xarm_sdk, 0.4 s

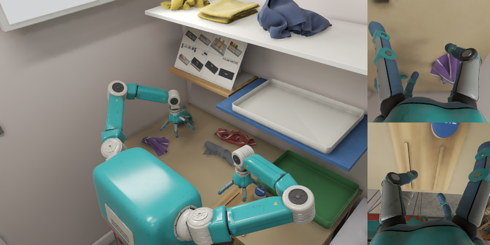R 370 -197 120, -1 -1 -100, -64 -77 1, 60, tips 0 -37 123, 96 0 109, 0 36 123, -96 0 108. L 479 345 116, -1 -1 -100, -72 -70 1, 77, tips 0 49 123, 92 0 112, 0 -42 124, -95 0 110. Base. Camera -340 -722 1153, 51 62 -59, 73 -68 -8
right.set_servo_cartesian([369.7, -197.3, 119.8, 179.4, 0.1, -39.9])
right.set_gripper_position(405)
right.move_thumb(0.0, -37.0, 123.1)
right.move_index(95.6, 0.0, 108.7)
right.move_middle(0.0, 36.5, 122.8)
right.move_ring(-96.1, 0.0, 108.4)
left.set_servo_cartesian([479.4, 345.3, 116.4, 179.3, 0.1, -45.8])
left.set_gripper_position(518)
left.move_thumb(0.0, 48.6, 123.3)
left.move_index(92.1, 0.0, 112.1)
left.move_middle(0.0, -41.7, 123.6)
left.move_ring(-94.5, 0.0, 110.1)
base.move(0.0, 0.0, 0.0)

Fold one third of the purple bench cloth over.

right.set_servo_cartesian([369.8, -197.3, 119.6, 179.4, 0.1, -39.9])
right.set_gripper_position(407)
right.move_thumb(0.0, -37.6, 122.8)
right.move_index(95.9, 0.0, 108.4)
right.move_middle(0.0, 36.1, 122.6)
right.move_ring(-95.7, 0.0, 109.0)
left.set_servo_cartesian([474.3, 369.5, 109.1, 179.2, 0.2, -38.0])
left.set_gripper_position(335)
left.move_thumb(0.0, 31.5, 123.3)
left.move_index(95.9, 0.0, 108.1)
left.move_middle(0.0, -29.7, 123.6)
left.move_ring(-96.2, 0.0, 108.5)
